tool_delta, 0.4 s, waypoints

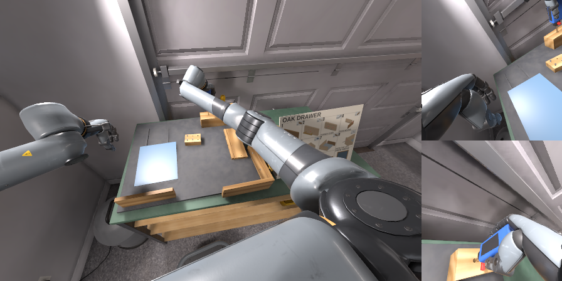R -27 448 700, 7 100 6, 40 -8 91, 36, tips 9 20 122, 25 68 125, 6 75 125, -14 65 120. L -364 397 337, 0 100 1, 32 1 -95, 30, tips 17 -24 123, 26 -70 125, 6 -70 124, -15 -70 121. Base. Camera 635, 0 75 66, 100 0 0

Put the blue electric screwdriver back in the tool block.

R501500497500500500485t511545482i498474490m500483495r500495498 L500499500500500500501t500500500i500500500m500500501r500500500
